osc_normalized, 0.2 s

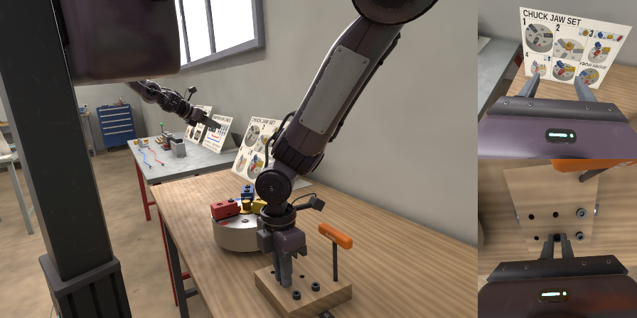R 193 -271 832, 0 -1 -100, -30 -95 0, 13. L 540 373 1060, 81 -14 -57, -18 -98 0, 70. Base. Camera -198 -628 1232, 63 73 -26, 74 -67 -10

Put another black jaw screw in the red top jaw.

[0.002, -0.002, 0.077, 0.000, 0.000, 0.000, 1.00, 0.000, 0.000, 0.000, 0.000, 0.000, 0.000, -0.27, 0.000, 0.000, 0.000]
